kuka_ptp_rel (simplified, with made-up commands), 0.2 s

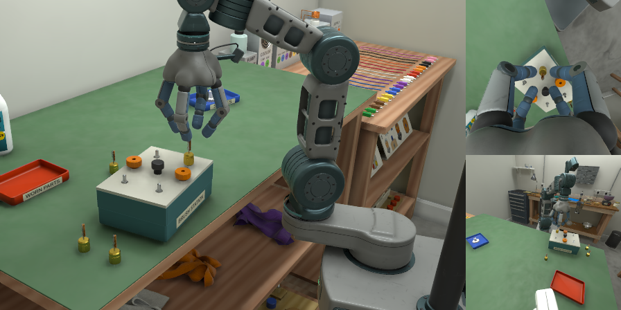R joints -2 -23 -8 82 0 107 -64, 462 115 1225, -1 0 -100, 1 100 0, 41, tips 0 -30 158, 30 0 157, 0 30 157, -30 0 157. Torso joints 594. Base. Camera 150 1064 1653, 21 -87 -44, -97 -26 5

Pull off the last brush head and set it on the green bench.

PTP_REL {A1 0.35, A2 -0.65, A3 -0.69, A4 4.06, A5 0.62, A6 -3.58, A7 -0.30}
GRIP(30.3)
SET_thumb({thumb_x 0.0, thumb_y 3.1, thumb_z -1.0})
SET_index({index_x -4.2, index_y 0.0, index_z -1.6})
SET_middle({middle_x 0.0, middle_y -5.1, middle_z -2.4})
SET_ring({ring_x 4.1, ring_y 0.0, ring_z -1.5})
